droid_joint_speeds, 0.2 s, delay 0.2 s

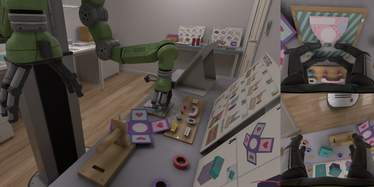R joints 6 -44 92 70 106 164 10, 397 -230 1007, 0 0 -100, 0 100 0, 126, tips 18 -74 147, 18 74 147, -18 74 147, -18 -74 147. L joints 5 -7 24 85 135 127 50, 448 228 811, 0 0 -100, -18 98 0, 30, tips 18 24 131, 18 -22 131, -18 -11 127, -18 11 127. Torso joints 766. Base. Camera 770 -382 1186, -54 74 -41, 80 60 3

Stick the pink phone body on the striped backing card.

[0.00, -0.01, 0.00, 0.01, 0.00, 0.00, 0.00, 0.00, 0.000, 0.000, 0.000, 0.000, 0.000, 0.000, 0.000, 0.000, 0.000, 0.000, 0.000, 0.000, 0.00, -0.01, 0.00, 0.01, 0.00, 0.00, 0.00, 0.71, 0.000, 0.011, 0.000, 0.000, -0.011, 0.000, 0.000, -0.012, 0.000, 0.000, 0.012, 0.000, 0.000, 0.000, 0.000, 0.00]
